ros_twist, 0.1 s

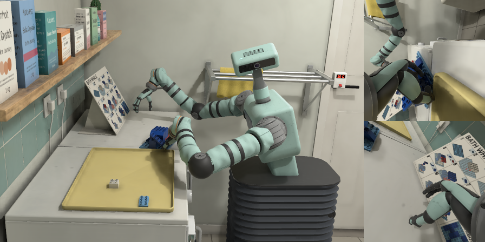R 639 -414 926, -1 0 -100, 86 51 -1, 64, tips 13 1 104, 18 78 105, 3 78 105. L 519 -28 867, 60 -19 -78, 27 96 -2, 16, tips 14 -20 90, 14 -60 91, 5 -36 58. Base. Camera 497 1695 1527, -3 -95 -30, -100 2 4

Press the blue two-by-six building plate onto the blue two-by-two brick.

right_twist: {linear: {x: 0.000, y: 0.000, z: 0.000}, angular: {x: 0.00, y: 0.00, z: 0.00}}
right_gripper: {position: 0.064}
right_thumb: {thumb_x: 0.000, thumb_y: 0.000, thumb_z: 0.000}
right_index: {index_x: 0.000, index_y: 0.000, index_z: 0.000}
right_middle: {middle_x: 0.000, middle_y: 0.000, middle_z: 0.000}
left_twist: {linear: {x: 0.000, y: 0.000, z: 0.000}, angular: {x: 0.00, y: 0.00, z: 0.00}}
left_gripper: {position: 0.001}
left_thumb: {thumb_x: 0.000, thumb_y: -0.015, thumb_z: -0.008}
left_index: {index_x: 0.000, index_y: 0.011, index_z: -0.009}
left_middle: {middle_x: 0.000, middle_y: 0.000, middle_z: -0.015}
cmd_vel: {linear: {x: 0.000, y: 0.000}, angular: {z: 0.00}}
